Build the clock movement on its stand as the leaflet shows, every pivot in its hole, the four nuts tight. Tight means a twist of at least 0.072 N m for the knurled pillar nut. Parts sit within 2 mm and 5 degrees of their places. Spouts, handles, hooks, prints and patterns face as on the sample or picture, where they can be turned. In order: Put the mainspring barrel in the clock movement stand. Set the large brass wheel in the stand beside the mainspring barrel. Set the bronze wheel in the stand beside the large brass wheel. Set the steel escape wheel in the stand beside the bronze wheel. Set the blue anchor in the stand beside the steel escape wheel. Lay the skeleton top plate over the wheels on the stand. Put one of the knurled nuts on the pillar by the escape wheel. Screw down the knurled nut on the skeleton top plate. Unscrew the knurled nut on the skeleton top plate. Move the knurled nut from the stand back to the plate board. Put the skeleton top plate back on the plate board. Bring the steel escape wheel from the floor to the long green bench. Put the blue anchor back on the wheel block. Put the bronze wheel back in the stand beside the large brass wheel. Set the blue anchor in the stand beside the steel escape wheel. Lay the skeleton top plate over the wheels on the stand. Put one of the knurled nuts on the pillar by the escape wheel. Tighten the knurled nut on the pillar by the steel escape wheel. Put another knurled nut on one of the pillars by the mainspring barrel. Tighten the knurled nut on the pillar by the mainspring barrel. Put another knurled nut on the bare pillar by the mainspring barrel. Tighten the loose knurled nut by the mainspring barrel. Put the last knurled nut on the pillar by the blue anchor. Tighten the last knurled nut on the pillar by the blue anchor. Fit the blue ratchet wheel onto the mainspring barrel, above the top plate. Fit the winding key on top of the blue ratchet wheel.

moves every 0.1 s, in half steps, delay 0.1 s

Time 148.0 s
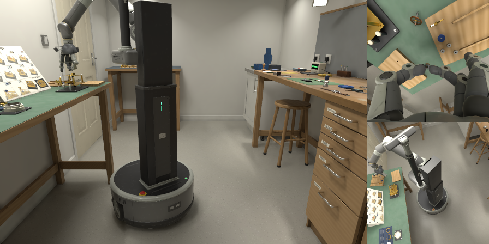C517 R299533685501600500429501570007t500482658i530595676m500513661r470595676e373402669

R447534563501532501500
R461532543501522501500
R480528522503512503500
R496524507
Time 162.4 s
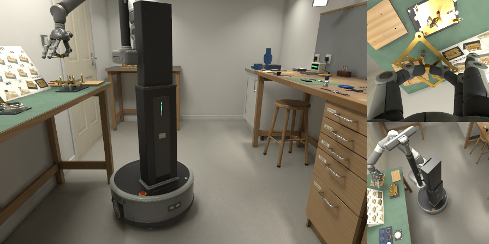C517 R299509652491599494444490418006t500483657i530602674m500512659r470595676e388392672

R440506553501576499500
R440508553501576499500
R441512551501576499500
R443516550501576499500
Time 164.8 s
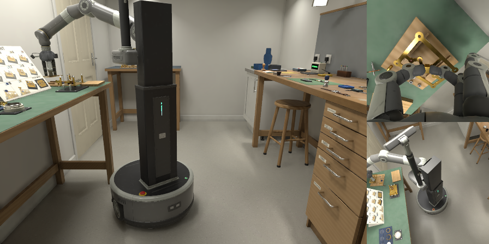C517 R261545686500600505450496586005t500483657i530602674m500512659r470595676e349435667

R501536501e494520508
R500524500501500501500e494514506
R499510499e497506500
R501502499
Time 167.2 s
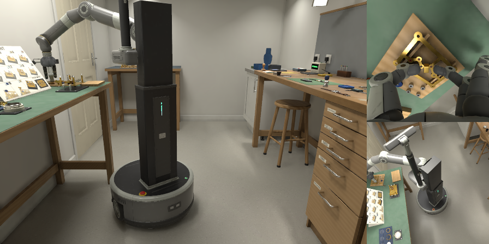C517 R261551686500600505450495587028t500471659i530620661m500523660r470625657e349437668

R508470503500504500500t500503500i500503497
R518470507500510500500t500504499i500504496
R542472518500520500500i500502498
R567474529499532499500t500502499
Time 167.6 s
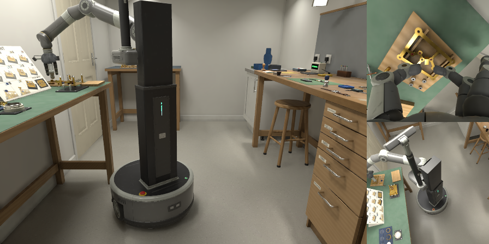C517 R266545687500600505457495590025t500474659i530624657m500523660r470624657e352430669

R591474540499544499500
R607474544500552500500
R614476546499554501500
R617478546497556500500
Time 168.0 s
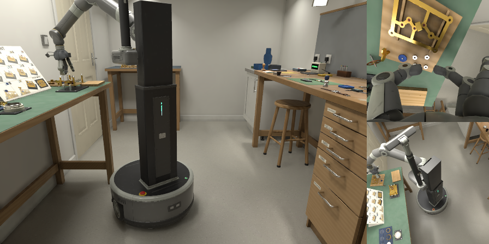C517 R288540697501600504494496600024t500475658i530625657m500523660r470624657e364412671

R615480547499556499500
R615482547499556499500
R615482547499556499500
R617482549499556499500
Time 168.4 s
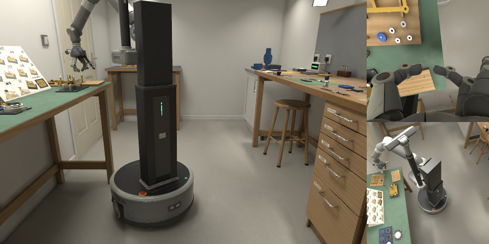C517 R314535707502600503537497593024t500475658i530625657m500523660r470624657e377399672

R617484549499554499500
R615484547499554499500
R615484547499556499500
R615486547500556500500
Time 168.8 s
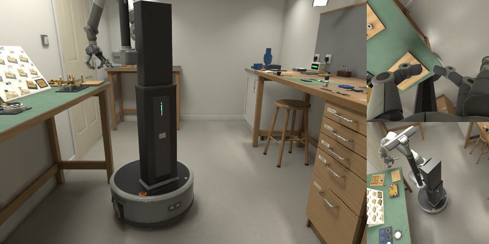C517 R340532717502600501573498569024t500475658i530625657m500523660r470624657e390391672

R617488546500556500500
R615486547500554500500
R615486547500554500500e548480509
R615488547500556500500e544484511
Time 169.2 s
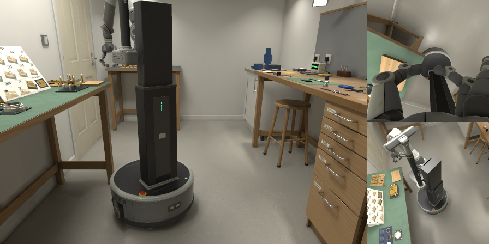C517 R366529728501600500595499532024t500475658i530625657m500523660r470624657e401386673

R618490547499556499500e537488509
R617490546500556497500e532492510
R615492547501556499500
R615494547501554499500
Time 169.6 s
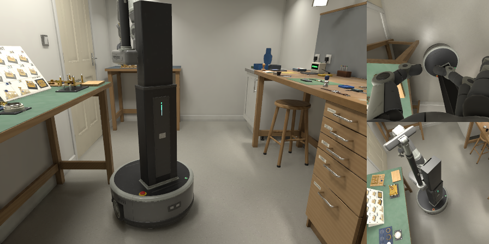C517 R392527738501600499599499488024t500475658i530625657m500523660r470624657e409383676

R611496546500552500500
R601498541501550499500
R582504532501540499500
R558510522501526499500
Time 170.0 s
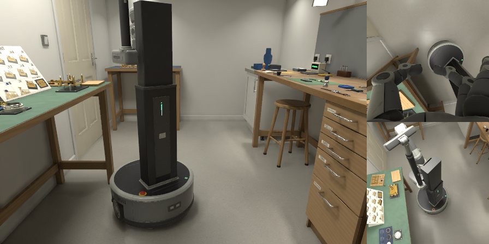C517 R414527747500600500588500453024t500475658i530625657m500523660r470624657e413384681

R531516512501514499500
R510518504
R500512500
hold
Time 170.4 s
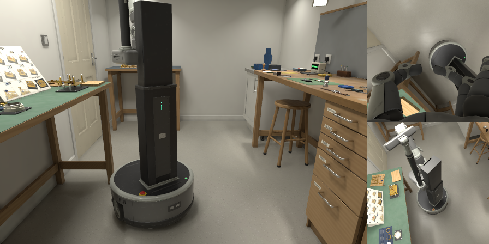C517 R418530749500600500585500448024t500475658i530625657m500523660r470624657e413386684

R500500500500500500500
R500500500
R500500500500498500500t500496500m500504500
R501498504500480500500t500492500m500508500
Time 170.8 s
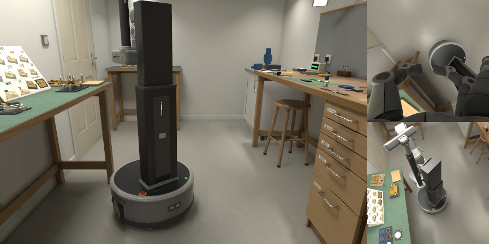C517 R418530749500600500585500448025t500475658i530625657m500523660r470624657e413386684

R504494507500460500500
R506494509500442500500
R504494507500428500500
R504494507500422500500
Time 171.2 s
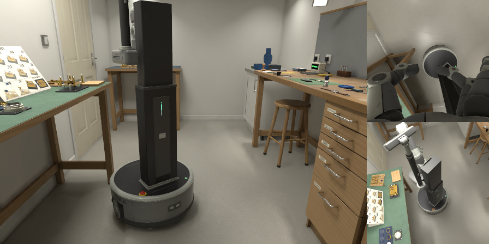C517 R419529750500600500599500488039t500468658i530625657m500530660r470624657e417385685

R506494509500422500500
R507494510500424500500
R507494510500424500500
R507494510500422500500
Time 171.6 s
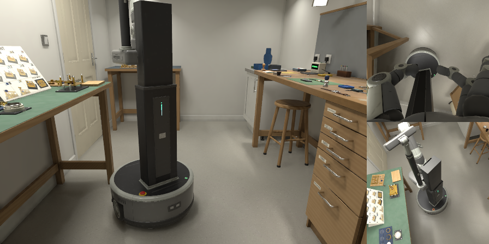C517 R420528752500600500589500546040t500467658i530625657m500530660r470624657e421385686

R508492511500422500500
R508492511500422500500
R508494511500422500500
R507494510500422500500
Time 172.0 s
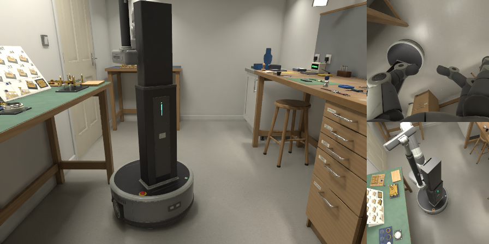C517 R422526755500600500546500589040t500467658i530625657m500530660r470624657e426385687

R507492510500422500500
R508492511500422500500
R508494511500422500500
R508494511500422500500
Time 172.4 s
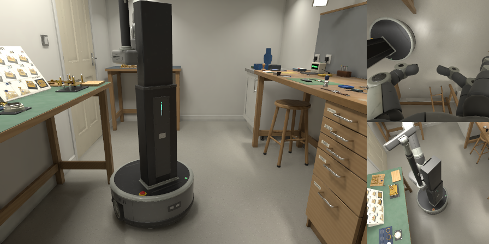C517 R423524757500600500487500599040t500467658i530625657m500530660r470624657e430385688

R507494510500422500500
R505494511500422500500
R505496511500422500500
R506496509500422500500
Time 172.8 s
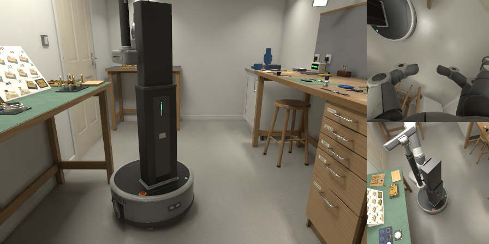C517 R425523760500600500433500574040t500467658i530625657m500531660r470624657e435385689

R506496509500424500500
R504496507500424500500
R504498507500424500500
R506500506501426499500
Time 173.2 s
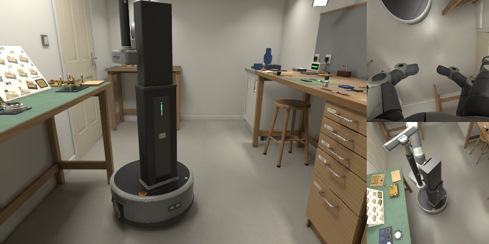C517 R426522762499600500403499523040t500467658i530625657m500531660r470624657e439386691

R504502504500434500500
R501508501500460500500
R501514501
R500512500
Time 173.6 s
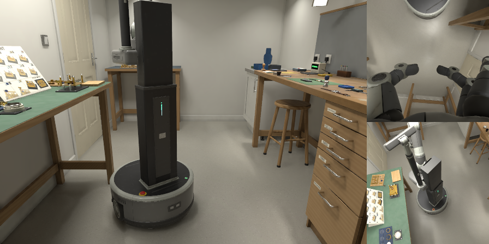C517 R427524762500600500400500491040t500467658i530625657m500531660r470624657e441387692

R500504500
hold
hold
B500500499
B500500495
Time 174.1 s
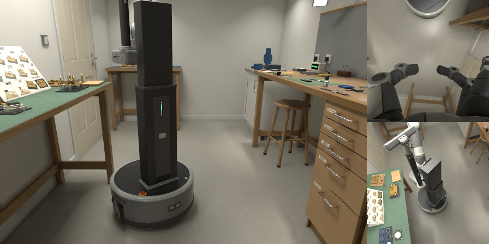C517 R427525762500600500400500492040t500467658i530625657m500531660r470624657e441387692

B500500488
R500500500 B500500482
B500500476
B500500470
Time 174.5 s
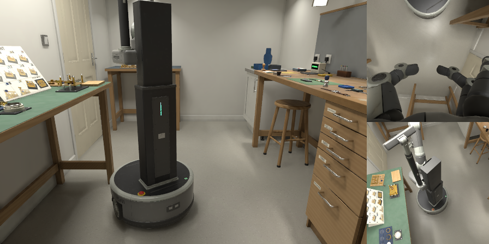C517 R433525763500600500400500497040t500467658i530625657m500531660r470624657e444387693

R503500500 B500500465
B500500460
B500500455
B500500449
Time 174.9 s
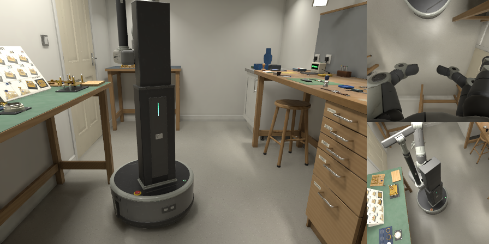C517 R450525763500600500400500509040t500467658i530625657m500531660r470624657e451387692

B500500445
B500500441
B500500436
B500500432
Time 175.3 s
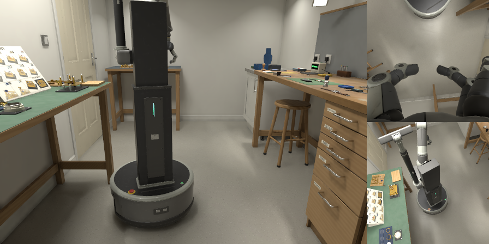C517 R473525761500600500404500527040t500467658i530625657m500531660r470624657e462387690

B500500429
B500500427
R501500499 B500500424
B500500421
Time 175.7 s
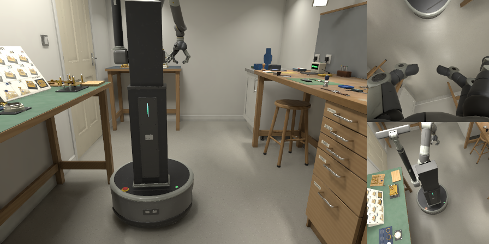C517 R502525751500600500412500548040t500467658i530625657m500531660r470624657e475387685

B500500420
B500500418
B500500417
B500500416
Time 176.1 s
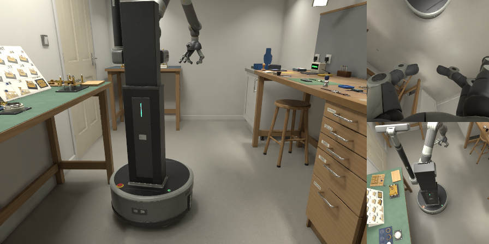C517 R529525733500600500427500568040t500467658i530625657m500531660r470624657e487387676

B500500416
B500500417
B500500417
B500500418
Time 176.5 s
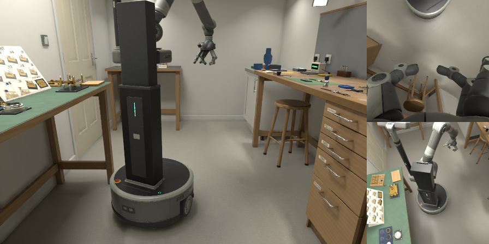C517 R552525708500600500447500585040t500467658i530625657m500531660r470624657e497387664

B500500420
B500500422
B500500425
B500500428
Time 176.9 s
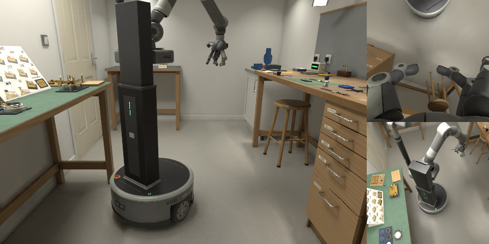C517 R567525680500600500469500595040t500467658i530625657m500531660r470624657e503387650

B500500431
B500500434
B500500438
B500500443
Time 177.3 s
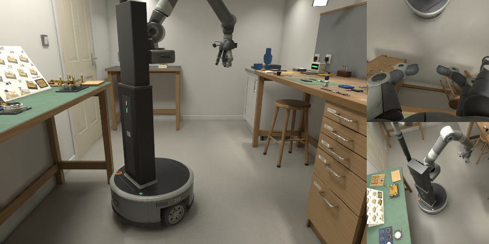C517 R574525654500600501489499599040t500467658i530625657m500531660r470624657e505387638

B500500447
R500500503 B500500452
B500500457
B500500462
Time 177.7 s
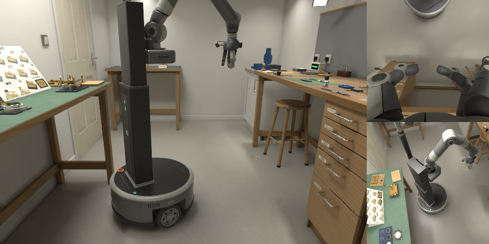C517 R576525635500600500504500600040t500467658i530625657m500531660r470624657e505387629

B500500467
B500500473
B500500480
B500500486
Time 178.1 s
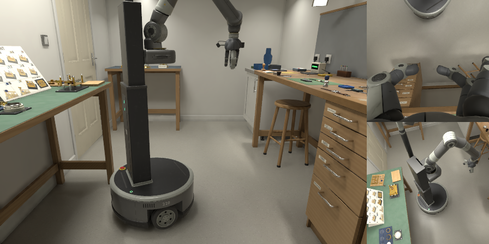C517 R576525623500600501513499599040t500467658i530625657m500531660r470624657e505387624

R500498503 B500500491
hold
hold
hold
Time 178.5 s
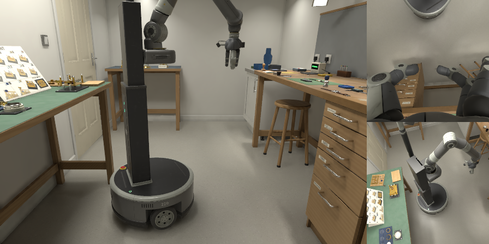C517 R576525622500600500514500599040t500467658i530625657m500531660r470624657e504387623

R500502500
R500506500e500506500
R500514500e500514500
R500520500e500520500
R500524500e497526500
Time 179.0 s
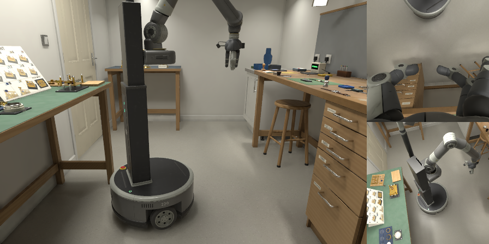C517 R576527622500600500514500599040t500467658i530625657m500531660r470624657e505389623

R500530500e497532500
R500536500e500538500
R499542499e501540499
R499548499e504542499
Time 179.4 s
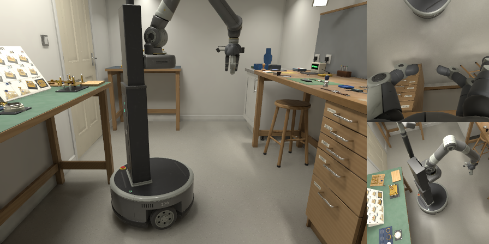C517 R576534622500600500514500599040t500467658i530625657m500531660r470624657e505398623

R500548500e506544500
R500546500e503542500
R500540500e500540500
R500538500e499538499
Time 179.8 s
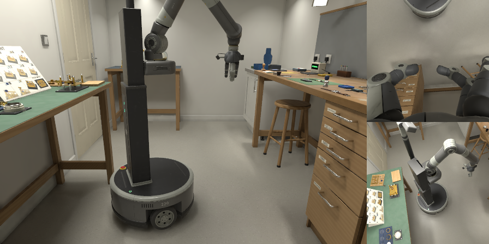C517 R576545622500600500514500599040t500467658i530625657m500531660r470624657e506407623

R500538500e500538500
R500540500e500538500
R500538500e499538501
R500538500e500540500
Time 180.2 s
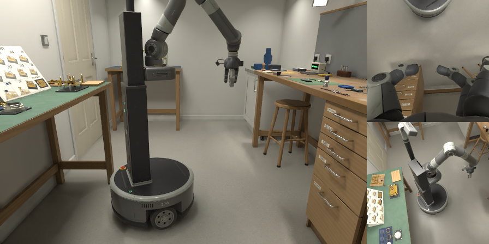C517 R576554622500600500514500599040t500467658i530625657m500531660r470624657e506416623

R500538500e499540499
R500540500e500540500
R500540500e500540500
R500538500e499540501
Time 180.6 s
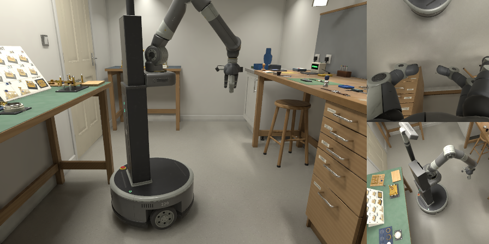C517 R576563621500600500514500599040t500467658i530625657m500531660r470624657e506425623

R500540500e500542500
R500540500e500540500
R500540500e500540500
R500538500e499540501
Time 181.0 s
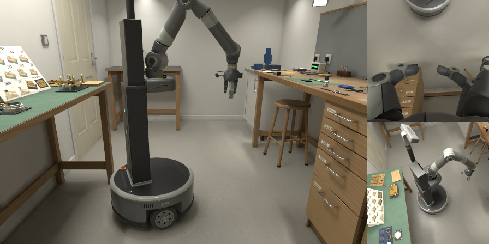C517 R576572621500600500514500599040t500467658i530625657m500531660r470624657e506434623

R500542500e500542500
R500542500e500542500
R500542500e500542500
R500540500e500540500
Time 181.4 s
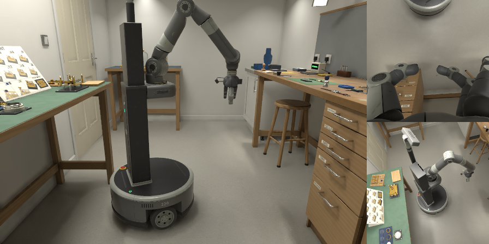C517 R576581621500600500514500599040t500467658i530625657m500531660r470624657e506443623

R500538500e500540500
R500540500e500540500
R500540500e500540500
R500538500e499540499
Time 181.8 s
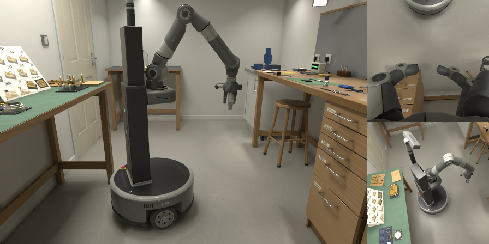C517 R576590621500600500514500599040t500467658i530625657m500531660r470624657e506452623

R500538500e497540500
R500542500e499542501
R499544501e500542500
R500542500e500540500
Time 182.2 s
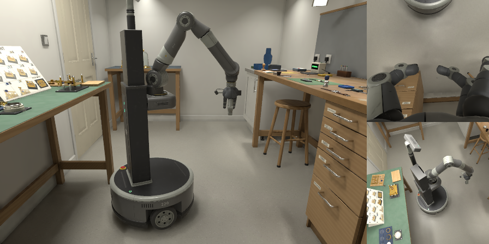C517 R576599622500600500514500599040t500467658i530625657m500531660r470624657e505461623

R500540500e500540500
R500540500e500540500
R499540499e500540500
R500540500e500540500
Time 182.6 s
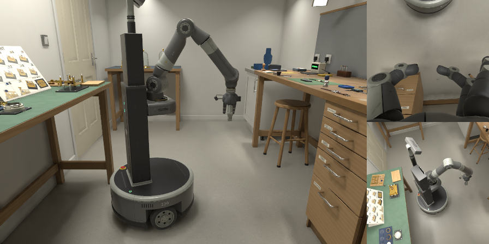C517 R576608621500600500514500599040t500467658i530625657m500531660r470624657e505470623

R500540500e500540500
R500538500e500540500
R500538500e500540500
R500538500e497538500
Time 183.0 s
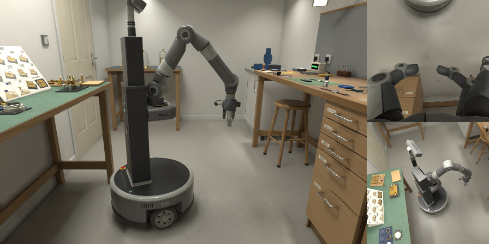C517 R576617621500600500514500599040t500467658i530625657m500531660r470624657e505479623

R500532500e496538501
R500526500e493532501
R500518500e496524501
R500512500e499514501
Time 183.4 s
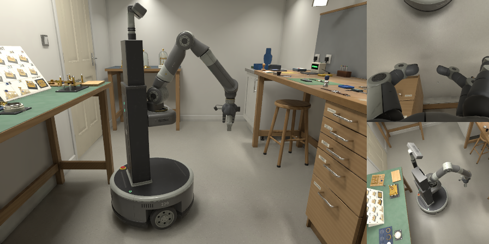C517 R576624621500600500514500599040t500467658i530625657m500531660r470624657e504486623

R500506500
hold
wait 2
R499502501
R499506501
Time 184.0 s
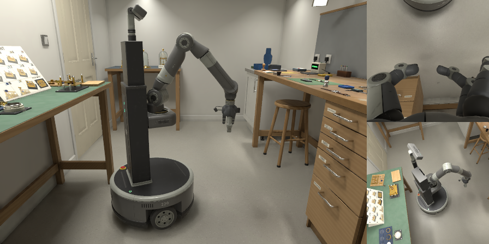C517 R576625621500600500514500599040t500467658i530625657m500531660r470624657e504487624

R500512500e500512500
R500518500e499520499
R500522500e497526500
R500528500e500530500
